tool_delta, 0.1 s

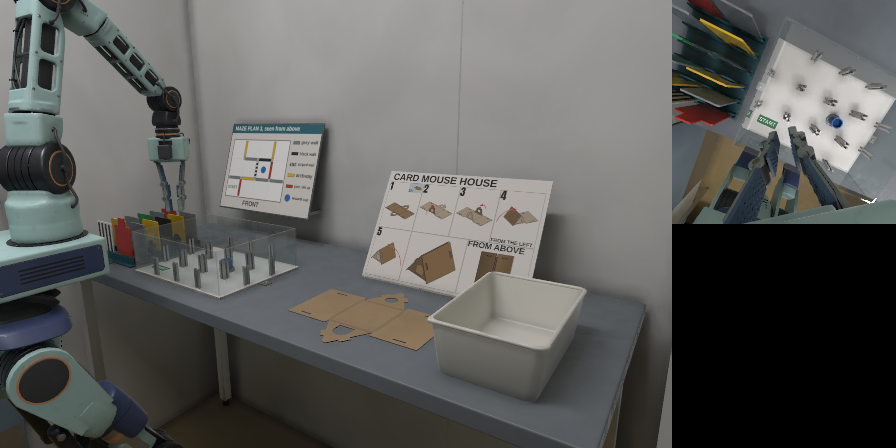R -453 237 1301, 0 100 0, 100 0 5, 19. Base. Camera 427, -1 23 97, 100 2 0

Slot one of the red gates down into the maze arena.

R512469500500500481500 B500500500
